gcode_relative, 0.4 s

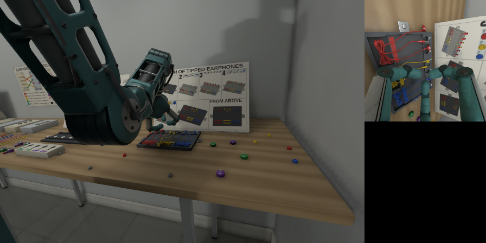R 258 428 66, 28 54 -79, 83 28 49, 19, tips 0 -17 137, 15 9 137, -16 9 137. Base. Camera 195 -172 255, 20 93 -30, 97 -24 -10

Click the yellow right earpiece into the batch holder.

G91 G1 X-8.3 Y-15.2 Z0.3 A-9.2 B-20.7 C31.5 S18.8
